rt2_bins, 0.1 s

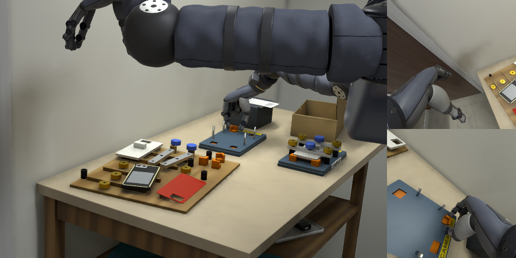R 492 -685 33, -1 0 -100, 98 -19 -1, 16, tips 15 26 124, 15 67 126, 7 46 64, -10 43 56, -22 42 51. L 611 -4 357, 0 0 -100, -100 0 0, 96, tips 15 12 123, 21 -106 124, 4 -106 125, -13 -107 122, -28 -104 102. Base. Camera 72 1142 578, 28 -92 -29, -95 -30 6

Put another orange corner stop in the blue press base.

0 128 128 128 128 128 128 209 128 128 128 128 128 128 128 127 130 128 129 127 128 127 128 128 128 128 128 128 128 0 128 128 128 128 128 128 128 128 128 128 128 128 128 128 128 128 128 128
